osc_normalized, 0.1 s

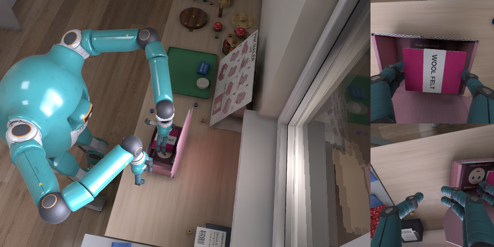R 487 -188 977, 13 0 -99, 3 100 1, 34, tips 0 -26 145, 12 25 147, -12 25 146. L 511 13 925, -1 1 -100, 2 100 1, 109, tips 0 65 146, 12 -61 147, -12 -61 147. Base. Camera 725 -656 2234, -10 50 -86, 97 24 3

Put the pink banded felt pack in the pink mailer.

[0.000, 0.000, 0.000, 0.000, 0.000, 0.000, 0.45, 0.000, 0.000, 0.000, 0.000, 0.000, 0.000, 0.000, 0.000, 0.000, 0.006, -0.018, -0.105, 0.000, 0.000, 0.000, -0.50, 0.000, 0.000, 0.000, 0.000, 0.000, 0.000, 0.000, 0.000, 0.000, 0.000, 0.000, 0.000]
